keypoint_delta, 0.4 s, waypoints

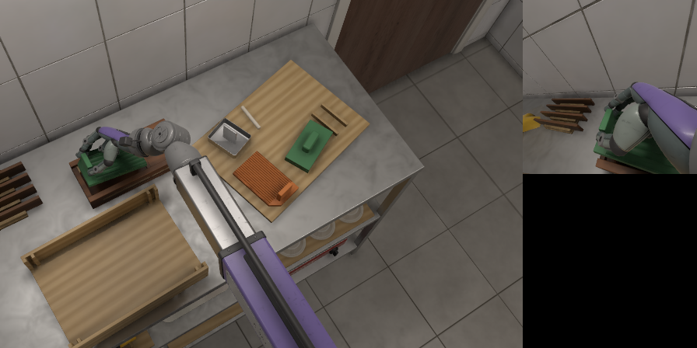R -280 1293 616, -65 58 -48, -51 14 85, 38, tips 15 20 122, 23 72 123, 6 73 123, -8 29 64, -17 31 56. Base. Camera 1411, 9 90 42, 100 -9 0

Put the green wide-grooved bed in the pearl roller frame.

R497504498493503514508500489t503533488i498482496m500482494r500500499l500500501 B500500500
